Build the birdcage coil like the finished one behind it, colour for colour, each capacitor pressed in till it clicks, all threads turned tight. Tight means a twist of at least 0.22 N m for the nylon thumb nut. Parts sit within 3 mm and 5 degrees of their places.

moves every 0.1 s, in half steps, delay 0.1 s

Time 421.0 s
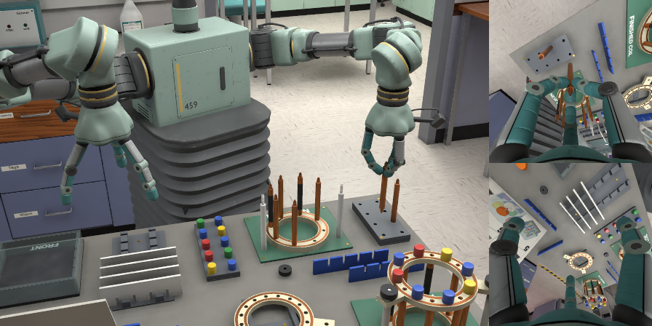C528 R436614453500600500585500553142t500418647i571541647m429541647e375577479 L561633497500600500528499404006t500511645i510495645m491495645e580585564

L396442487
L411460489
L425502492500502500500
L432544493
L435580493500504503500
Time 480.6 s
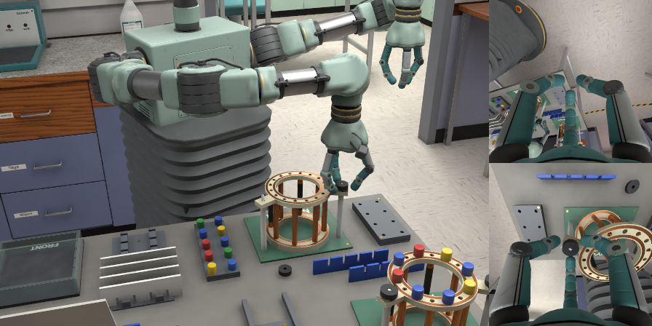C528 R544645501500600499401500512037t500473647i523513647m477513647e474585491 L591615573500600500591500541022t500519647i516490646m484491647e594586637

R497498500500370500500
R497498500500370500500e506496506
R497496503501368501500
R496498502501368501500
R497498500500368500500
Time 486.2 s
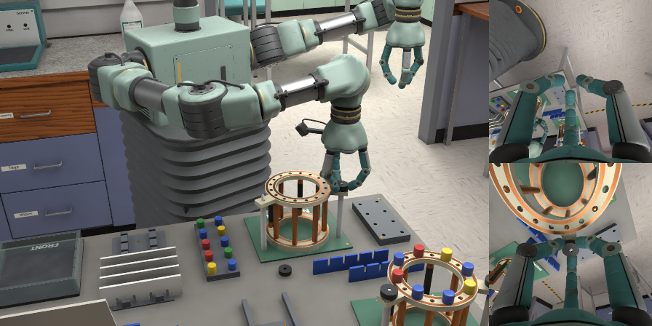C528 R544646501500600500583500556021t500481646i517506645m485512645e475597490 L591615573500600500591500541022t500519647i516490646m484491647e594586637

R497494503500538500500
Rt501518490i476500488m516476486
hold
Rt501518491i476502489m515474486
hold
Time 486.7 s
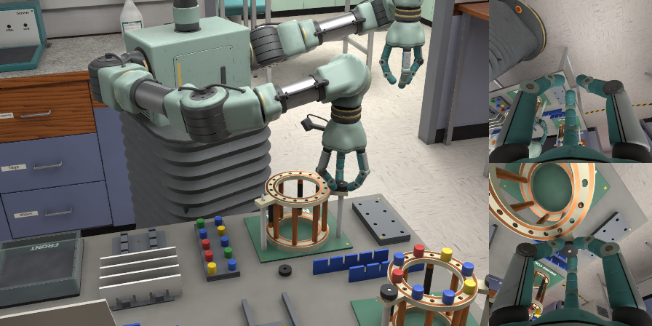C528 R544646502499600500593501538021t500481646i515505645m484513646e475598490 L591615574500600500591500541022t500519647i516490646m484491647e594586637

Rt501514493i482498491m514481489
R499496499499498499500t500505498i494500498m505493497
R499496499499492499500t500499500i501500500m499500500
R499496499499464499500t500498500i501502500m498501500
R499496499500434500500t500497500i502503500m496501500
R499496499500410500500t500497500i502503500m496501500
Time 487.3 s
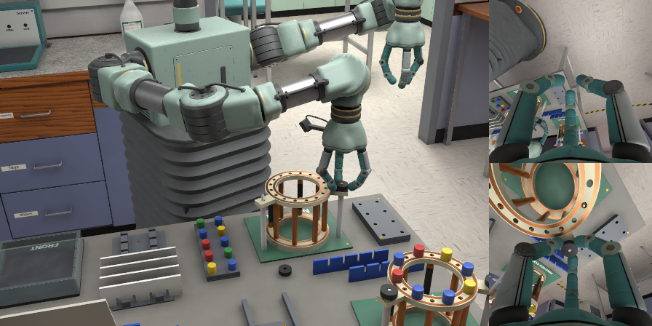C528 R544645501500600500584500555027t500478646i519506645m483514646e475597490 L591615573500600500591500541022t500519647i516490646m484491647e594586637

R497496500500404500500t500496500i505506501m496500501
R496498502500402500500i504506501m496500501
R494494500500408500500m497499501
R490478496500436500500t500499500
R483464489500468500500
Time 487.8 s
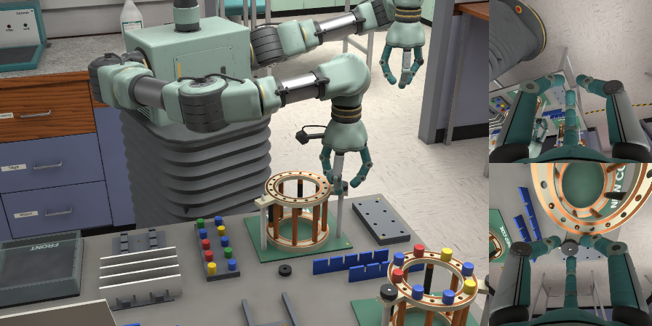C528 R544644501500600499529501596036t500474646i523512646m478514647e474592490 L591615573500600500591500541022t500519647i516490646m484491647e594586637

R461464468501484499500i500501500m499500500
R438476446500486500500
R418494427500482500500
R410508420500480500500e419510442
R410524420500478500500e420524445
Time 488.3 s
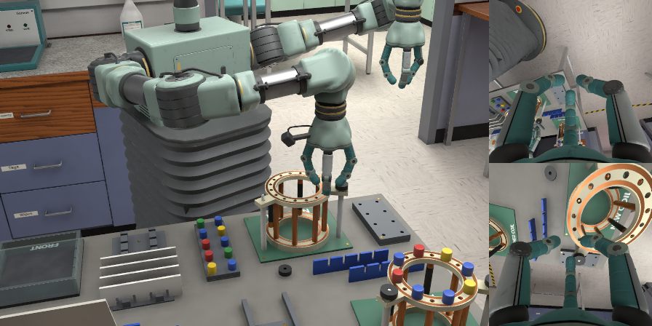C528 R531641489500600499516501599037t500473646i523513646m477514647e461589480 L591615573500600500591500541022t500519647i516490646m484491647e594586637

R415540424501478501500e421532452
R423558432500478500500
R431574439500480500500
R445588453500482500500
R458594466500488500500
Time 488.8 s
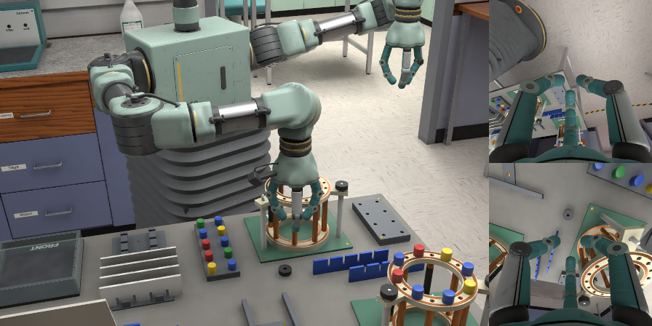C528 R514654475500600500500500600037t500473646i523513646m477514647e444598471 L591615573500600500591500541022t500519647i516490646m484491647e594586637

R476586482500492500500
R487568493
R496538499
hold
hold
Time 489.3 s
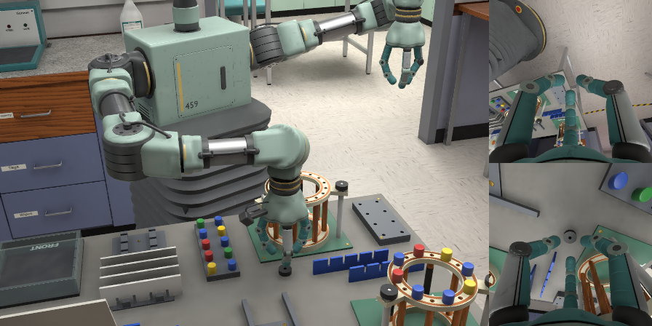C528 R512668472500600500496500600037t500473646i523513646m477514647e441607470 L591615574500600500591500541022t500519647i516490646m484491647e594586637

hold
R496520502
R497542500
R496556502
R499548501
R499528501
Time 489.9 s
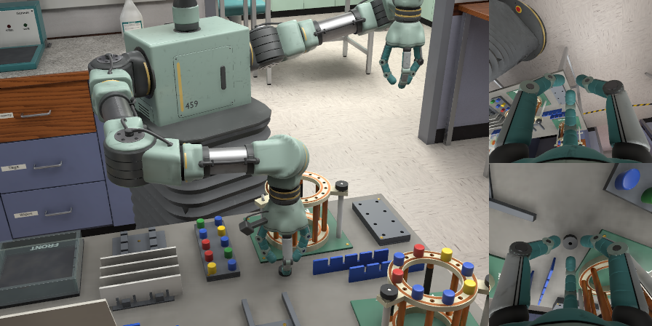C528 R511675472500600500496500600037t500473646i523513646m477514647e441612471 L591615573500600500591500541022t500519647i516490646m484491647e594586637

R499510501
hold
hold
R497498500500498500500t500504500i496498500m505497500
R497498500500496500500
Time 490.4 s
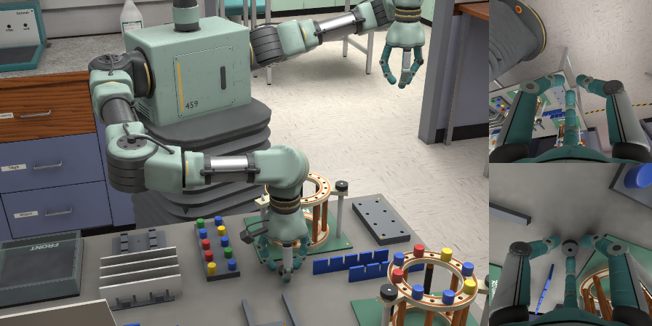C528 R512678472500600500496500600037t500474646i523513646m477514647e441613471 L591615574500600500591500541022t500519647i516490646m484491647e594586637

R497498500500494500500t500504500i496498500m505497500
R497498500500494500500i497498499m503498498
R497498500500494500500t500508497i489494495m511493495
R497494500500494500500t500513494i484490491m517490491
R497474503t500513494i485491492
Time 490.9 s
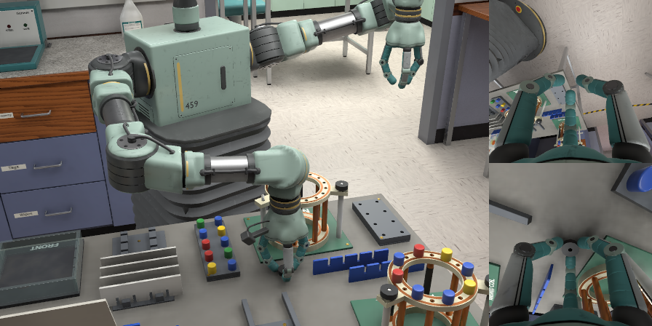C528 R512678472500600500492500600024t500479646i517510645m484509645e441613471 L591615573500600500591500541022t500519647i516490646m484491647e594586637

R497448503t500512495i486492493m514492493
R499412501
R497392503i487491493m513492493
R497394503500498500500
R494412506500492500500
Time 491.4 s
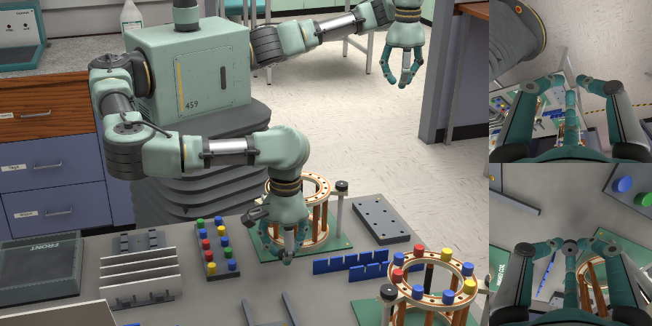C528 R512663472500600500491500600022t500480646i516510645m485509645e441601470 L591615573500600500591500541022t500519647i516490646m484491647e594586637

R494436506500480500500i488492494m512493494
R493450507500466500500
R492462512500458500500
R488466516500454500500t500510496
R486470520500454500500
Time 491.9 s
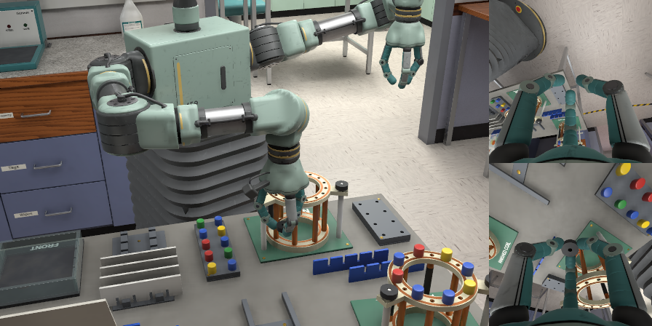C528 R511650474500600500470500595023t500480646i517510645m485509645e440592471 L591615573500600500591500541022t500519647i516490646m484491647e594586637

R486470523500452500500i489491494
R485472524500454500500m511493494
R484474526500454500500i489492495
R484474526500454500500
R482476527501454501500
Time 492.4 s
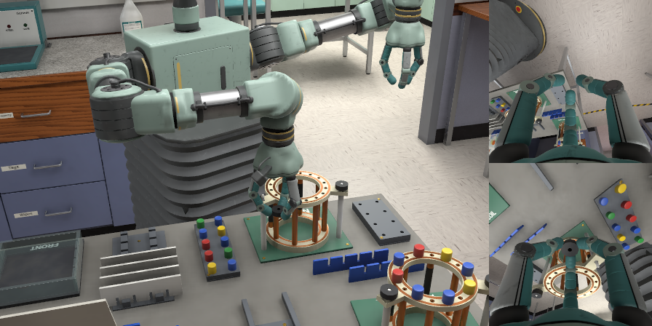C528 R508645479500600499438500579023t500479646i517509645m485509645e438587471 L591615574500600500591500541022t500519647i516490646m484491647e594586637

R482476527501454501500t500510496i489493495m510494495
R482478530500454500500t500509496i490493495
R482480530500454500500m509494495
R481484532500454500500
R480488533500454500500m509494496e497496500
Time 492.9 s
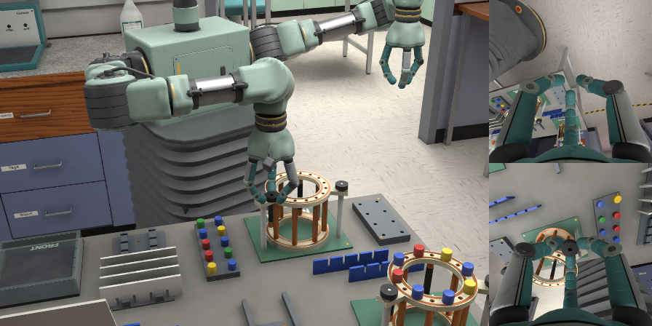C528 R505640485500600500414500552023t500479646i517510646m485509645e436582471 L591615573500600500591500541022t500519647i516490646m484491647e594586637

R480492533500454500500
R484502529501462499500
R485510524503472500500
R489510514t500508497i491493495m509494495
R493504507500494500500
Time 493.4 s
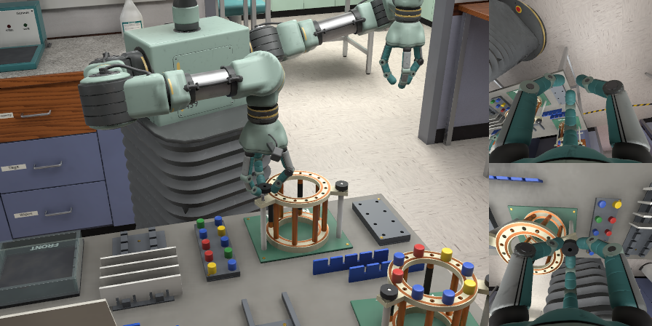C528 R502640492500600500403500524023t500479646i517510646m484509646e434583471 L591615573500600500591500541022t500519647i516490646m484491647e594586637

hold
Ri492494496m508495496
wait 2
R496498502
R496500502
R496506502
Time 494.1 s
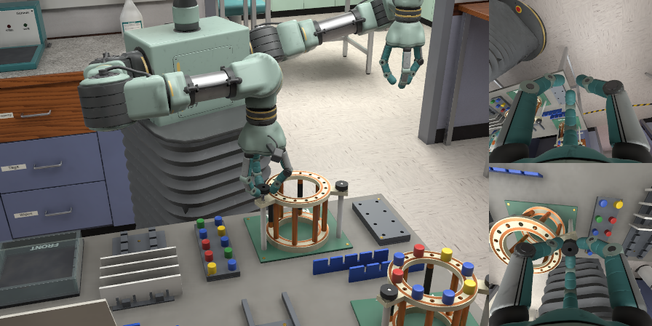C528 R501641492500600500403500523023t500479646i517509646m484509646e434583471 L591615573500600500591500541022t500519647i516490646m484491647e594586637

R496510502
R496516502
R496516502
R497512500m507495496
hold
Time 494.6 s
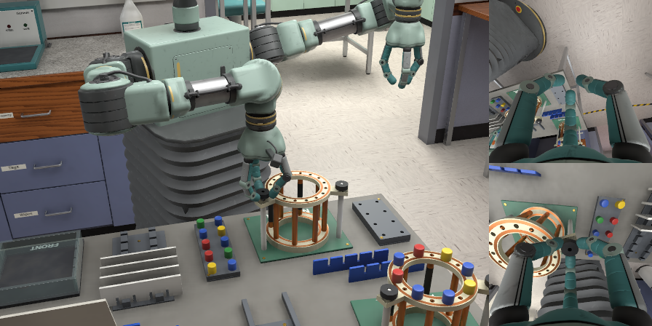C528 R501644492500600500403500523023t500479646i517509646m484509646e434585470 L591615573500600500591500541022t500519647i516490646m484491647e594586637

hold
Ri492493496m508495496
hold
R499498501500508500500t500510496i490492495m510493495
R499498501500542500500t500515493i483488490m517489490
R499498501500584500500t500516492i482488489m518489489
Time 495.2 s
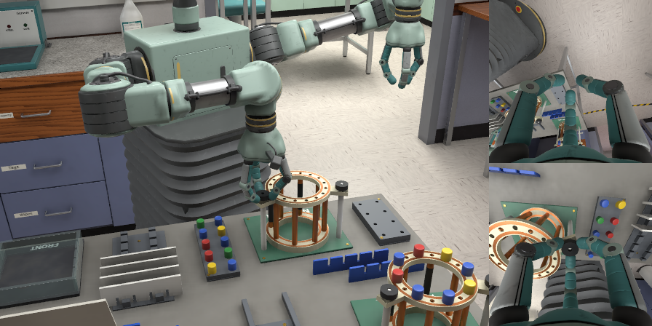C528 R501645492500600500405500530023t500480646i517509646m485510645e434586470 L591615573500600500591500541022t500519647i516490646m484491647e594586637

R497498500500612500500
R496498502500622500500m516487490
R496498502500624500500i480491489m515486490
R496498502500626500500m516485489
R494496500500626500500
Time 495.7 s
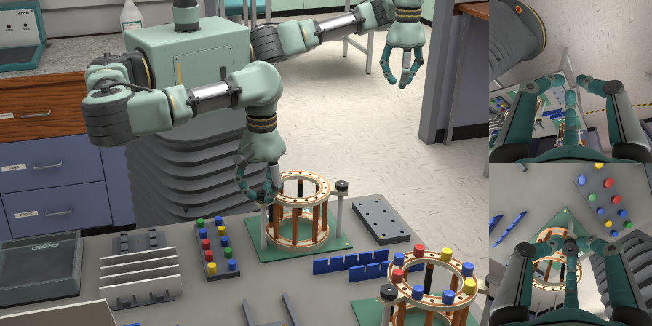C528 R502645492500600500465500594022t500480646i517508645m486510645e435591470 L591615573500600500591500541022t500519647i516490646m484491647e594586637

R496498502500626500500
R496498502500626500500e507536498
R496498502500624500500
R494498500500624500500
R493498502500624500500
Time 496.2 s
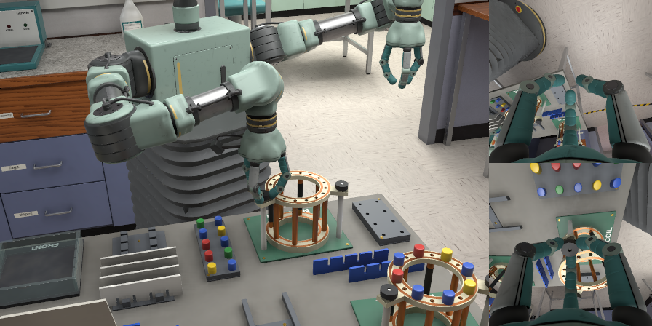C528 R502645492500600500557500582022t500480646i517508645m485510646e436598469 L591615573500600500591500541022t500519647i516490646m484491647e594586637

R493498502500626500500
R494496503500626500500i481491489m517485488
R494498503500626500500e513536504
R494498503500624500500
R494498503500618500500
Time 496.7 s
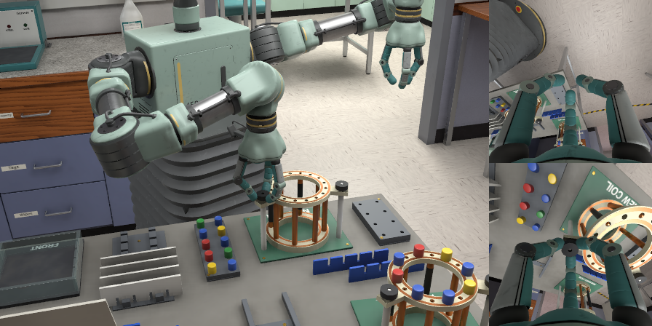C528 R502645492500600499600500500022t500480645i516509645m484510646e438605470 L591615573500600500591500541022t500519647i516490646m484491647e594586637

R494496503501610501500i481490488m518484487
R496496504501584501500
R496498504503548500500i480489488
Rm519485487
hold
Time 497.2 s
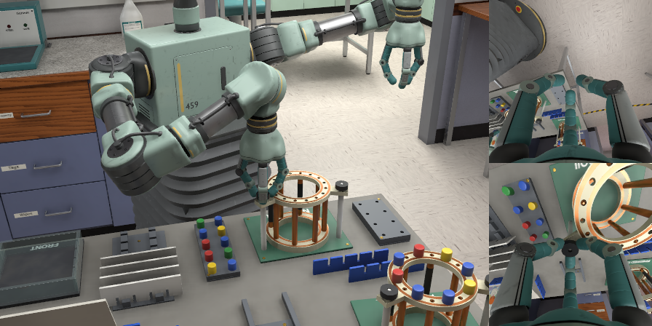C528 R502645492500600500585500447022t500480645i516509645m484509646e441614471 L591615573500600500591500541022t500519647i516490646m484491647e594586637

hold
R494496506499496501500t500511495i486492492m514489491
R496496504499486501500t500503499i496498498m504497498
R494496503500446500500t500499500i501500500m499500500e491476495
R494498503500404500500t500498500i502501500m499500500
R494498503500376500500t500497500i503501500m498501500
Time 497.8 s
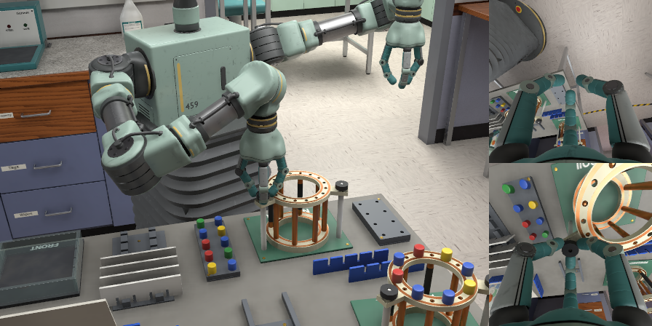C528 R501645492500600500593500462026t500479646i517511646m482510646e439611470 L591615573500600500591500541022t500519647i516490646m484491647e594586637

R497498503500366500500t500497500i503501500m498501500e487452493
R499498501501366501500m499501499
R499496501501366501500i501500500m500501499
R497498500500366500500t500499500i501500500m498502500
R497496500501366499500
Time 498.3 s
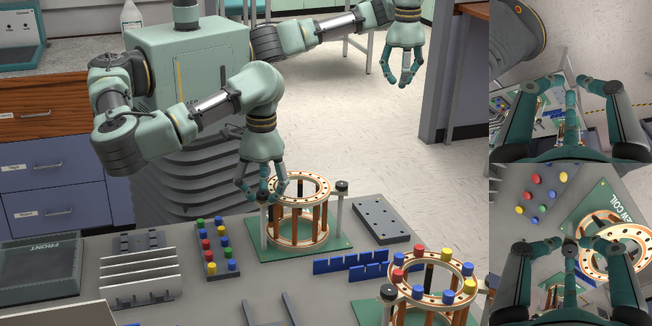C528 R501645493499600500581501559031t500476646i520512646m479511646e437601469 L591615573500600500591500541022t500519647i516490646m484491647e594586637

R497498500501366499500t500498501i502501501
R497498500500366500500t500498501
R497498500500366500500i502501501
R497496500500366500500t500499500m499501500
R497498500500366500500t500499500
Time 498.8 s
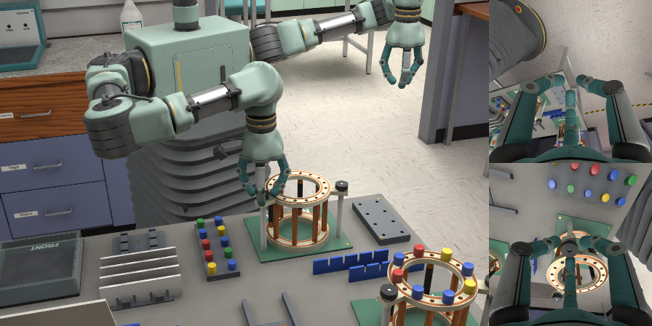C528 R501645492500600500490500600036t500474646i522513647m477513646e435592469 L591615573500600500591500541022t500519647i516490646m484491647e594586637

R497498500500364500500
R496498502500364500500
R496496502500366500500
R497496503500366500500
R497496500500366500500
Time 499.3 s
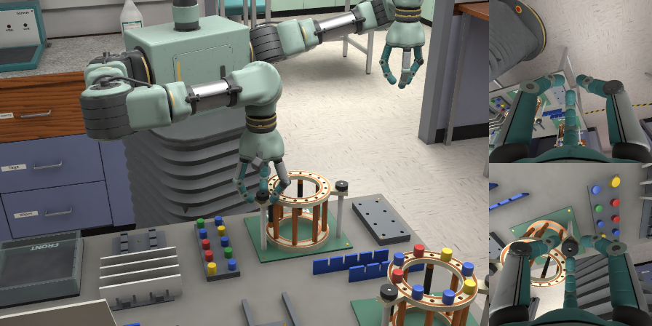C528 R501645492500600500409500542037t500473646i523513647m477513646e434585470 L591615573500600500591500541022t500519647i516490646m484491647e594586637

R497498500500366500500e502486504
R497498500500366500500
R497498500500366500500
R499496501500364500500
R497496500500364500500
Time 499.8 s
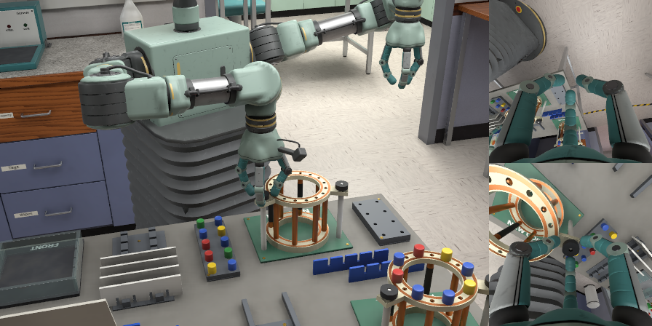C528 R501645492500600499418499443037t500473646i523513647m477513646e434580471 L591615573500600500591500541022t500519647i516490646m484491647e594586637

R496498502501364501500
R497498500501366501500
R497498500500366500500
R499498501500366500500
R496498502500366500500
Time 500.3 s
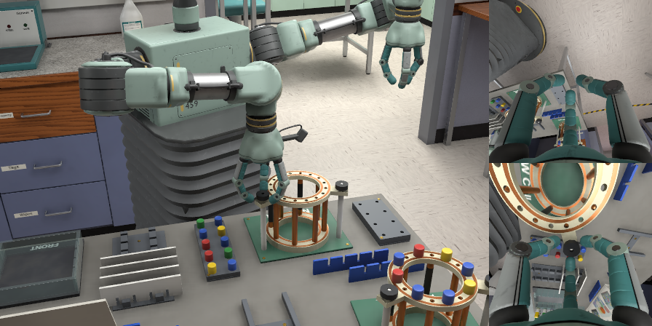C528 R501645492500600500507500400037t500473646i523513647m477513646e434576473 L591615573500600500591500541022t500519647i516490646m484491647e594586637

R496498502501366501500
R497496500500372500500
R499498501500410500500
hold
R497498500500488500500
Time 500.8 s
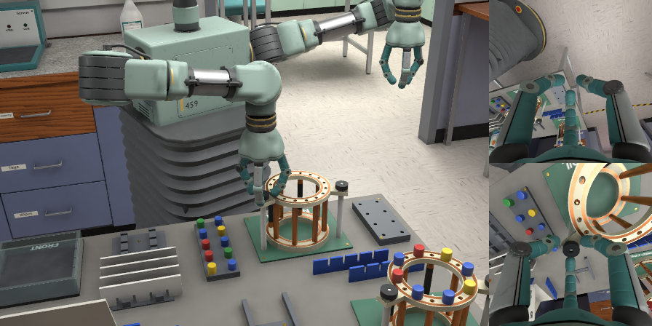C528 R501645492500600499582500443037t500473646i523513647m477513646e435573474 L591615574500600500591500541022t500519647i516490646m484491647e594586637

hold
hold
R497496500500504500500t500504500i496498500m503498500
R499494499t500505500i495497500
R500494500500506500500m504498500
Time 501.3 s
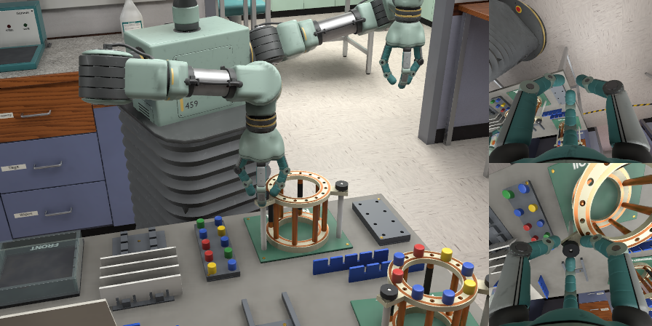C528 R501645492500600500583500444034t500475646i521512647m478513646e435573474 L591615573500600500591500541022t500519647i516490646m484491647e594586637

R499496501500514500500t500505500i496498500m504498500
R499498501500550500500m504498500
R497498500500592500500t500501500m501500500
R497498500499622499500t500506497i491495495m507496496
R497498500499632499500t500511494i484491491m514491492
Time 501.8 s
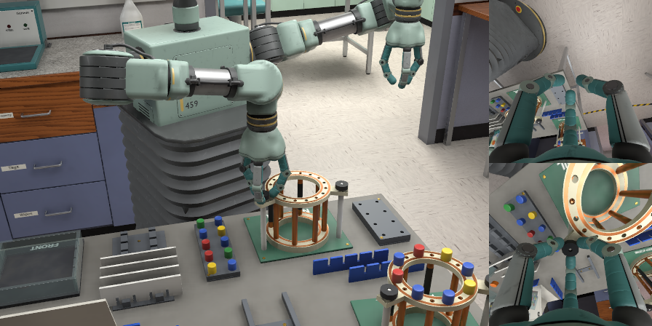C528 R502644492499600500557500418026t500479647i518510647m482511646e435574473 L591615574500600500591500541022t500519647i516490646m484491647e594586637

R496498502499634499500t500510495i486494493m510492494
R496498502501636499500m509492495e500526492
R496496502501636499500i486494493m510492494
R496496502500636500500t500510496i486493493m511491494
R496496502500634500500t500511495i484492491m513490493
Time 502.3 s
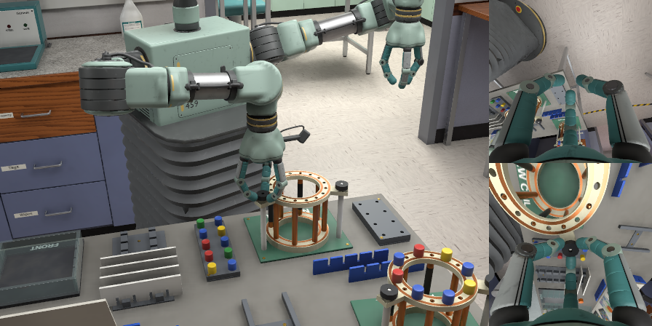C528 R502645492500600500459500409023t500481646i516509646m483511645e434578472 L591615573500600500591500541022t500519647i516490646m484491647e594586637

R496496502499634499500t500513494i481490490m515489492
R496496502499634499500t500515493i480490488m517488490
R497496503500634500500
R497496503500634500500t500512495i484492491m513491493
R497496503500634500500t500512494i483491490m514491492e507532496
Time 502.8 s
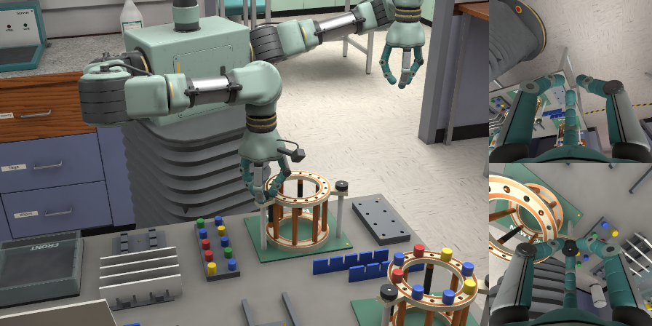C528 R501645492500600500401500488022t500481646i516509646m483510645e434583471 L591615573500600500591500541022t500519647i516490646m484491647e594586637

R497496503500636500500t500514493i481490489m516490491
R497498503500636500500i482491490m515490492
R499496501500634500500t500513494
R499496501499634499500
R499496501499634499500
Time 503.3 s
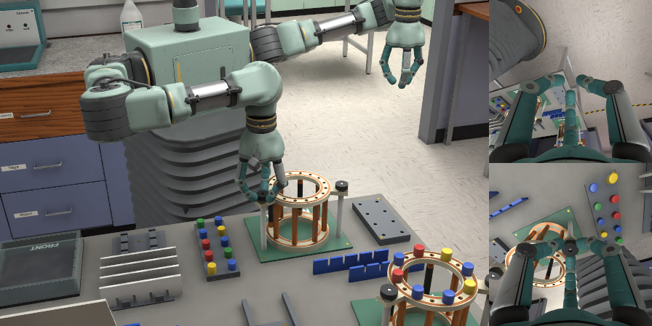C528 R501645492500600500439500580022t500481646i516509646m483510645e435589470 L591615573500600500591500541022t500519647i516490646m484491647e594586637

R499496501500634500500
R499498501500634500500
R499496501500634500500
R499496501500636500500e511540500
R499496501500636500500
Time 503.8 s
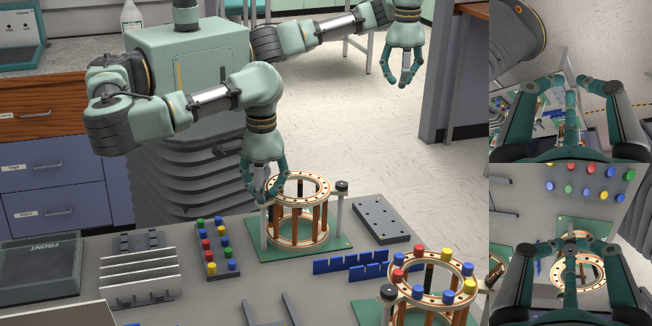C528 R501645492500600500537500593022t500481646i516509646m483510645e436596469 L591615573500600500591500541022t500519647i516490646m484491647e594586637

R499498501500636500500
R499498501499634499500
R497498500499634499500
R497496500500632500500
R497496500500624500500
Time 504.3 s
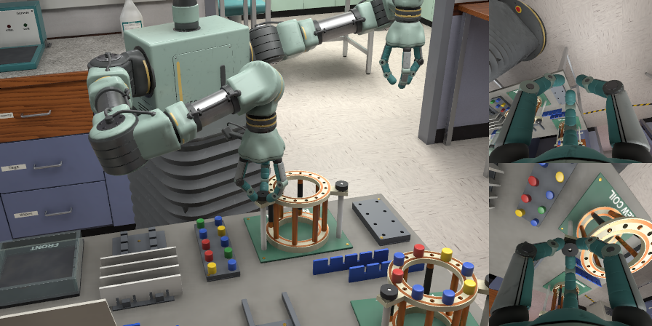C528 R501645492500600500599500515022t500481646i516509646m483509645e438605470 L591615574500600500591500541022t500519647i516490646m484491647e594586637

R497496500500616500500i483491491m514490492e523556511
R497496500500590500500
R499498501501554499500
hold
hold
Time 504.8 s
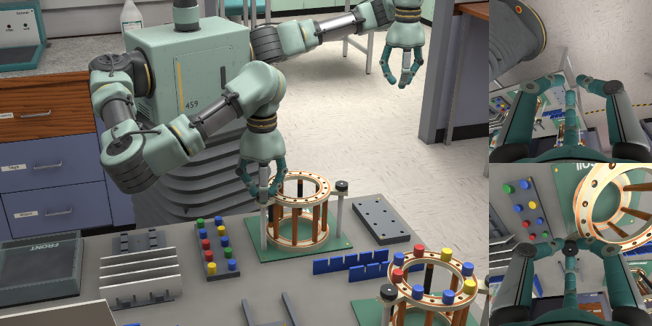C528 R502645492500600500585500448022t500481646i515509646m483509645e441614471 L591615573500600500591500541022t500519647i516490646m484491647e594586637

Ri485491491m514492492
Rt500512494
Rt500506497i492495496m508496496
R497496500500496500500t500500501i500500501m500499500
R496496499499470501500t500499500i501501500m499500500
R494498500499426501500t500498500i502501500m498501500e490466493
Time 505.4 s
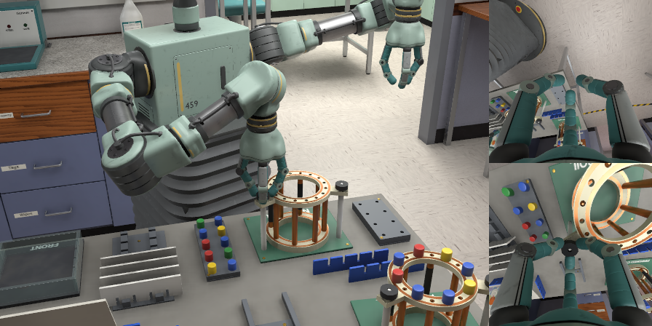C528 R502645492500600500587500452025t500479647i517510647m481509646e441613471 L591615573500600500591500541022t500519647i516490646m484491647e594586637

R496498502500390500500t500497499i503502499m497502500
R496498502501372499500m498502500
R497498500501366499500i502500500m499501500
R497498500500366500500t500498500i503501500m499501500
R499498501500366500500m499501501
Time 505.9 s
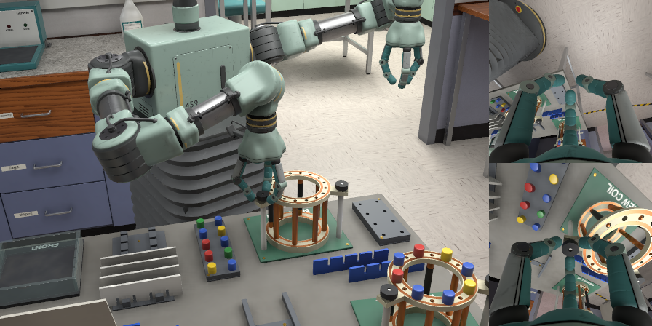C528 R501645492500600500591500542032t500476646i520512646m479511646e438604469 L591615573500600500591500541022t500519647i516490646m484491647e594586637

R497498503500366500500t500498501m499502501
R497496500500366500500i502501501
R497496500500366500500
R497496500500366500500e494470500
R497498500500366500500
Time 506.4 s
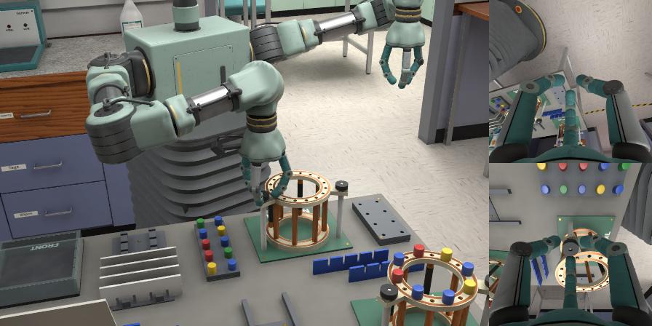C528 R502645492500600500511500599036t500474647i523513647m478513647e436596469 L591615574500600500591500541022t500519647i516490646m484491647e594586637

R496498502500366500500m499500500
R497498500500366500500
R497496500500364500500
R497498500500364500500
R496498502500366500500
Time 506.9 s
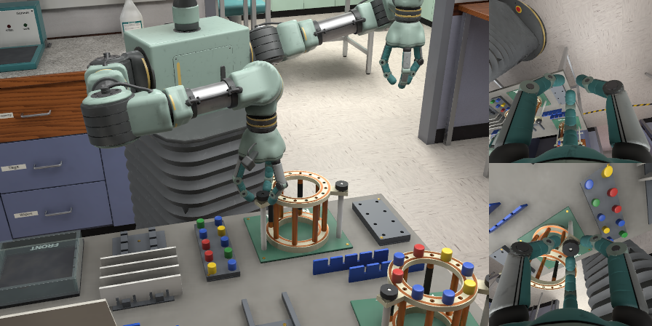C528 R502645492500600500420500559037t500474647i523513647m477513647e435588470 L591615573500600500591500541022t500519647i516490646m484491647e594586637

R497498503500366500500
R497496500500366500500
R499496501500366500500e502482504
R497496500500366500500
R496498502500366500500
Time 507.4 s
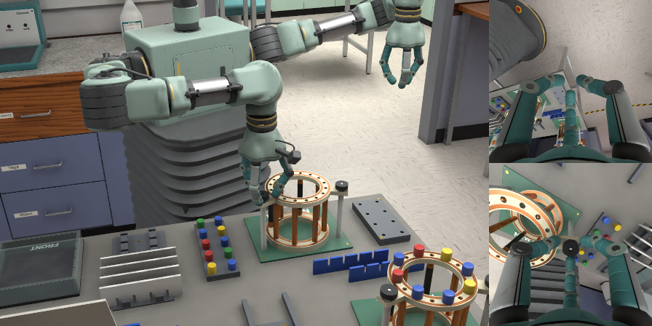C528 R502645492500600499408500462037t500474647i523513647m477513647e435583471 L591615574500600500591500541022t500519647i516490646m484491647e594586637

R497498500500364500500
R497498500500364500500
R499498501501364501500
R497498500500366500500
R496498502500366500500
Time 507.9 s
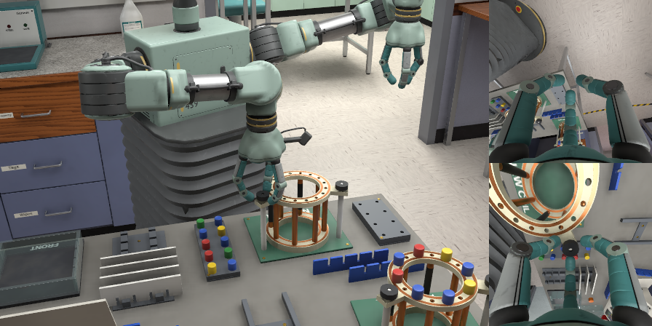C528 R502645492500600500487500401037t500474647i523513647m477513647e435578472 L591615573500600500591500541022t500519647i516490646m484491647e594586637

R496498502500366500500
R497496500500366500500
R497498500501366501500
R497496500500390500500
R499498501500434500500
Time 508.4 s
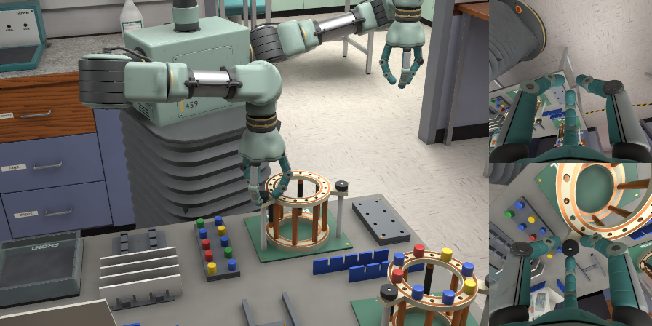C528 R501645492500600500576500435037t500474647i523513647m477513647e434574473 L591615573500600500591500541022t500519647i516490646m484491647e594586637

R499498501500474500500
hold
hold
hold
R496498502500502500500t500505500i495497500m505498500
R496498502500504500500
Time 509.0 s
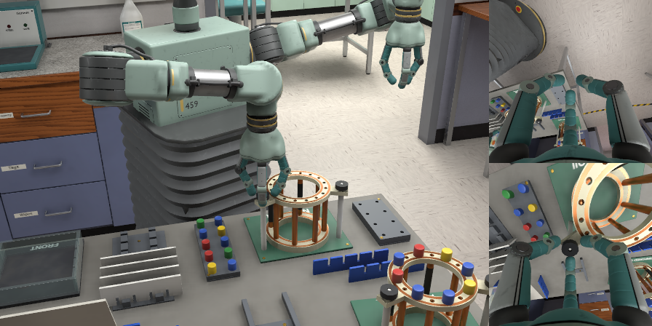C528 R502645492500600500583500444035t500475647i522513647m478512647e435573474 L591615573500600500591500541022t500519647i516490646m484491647e594586637

R496498502500506500500t500505500i495497500m505498500
R497498500500514500500t500503499i496498498m503498499
R497498500500550500500t500509496i489493494m510494495
R497498500499592499500t500513494i484491491m516490491
R496496502499622499500t500513494i483491491m516490491e501522493
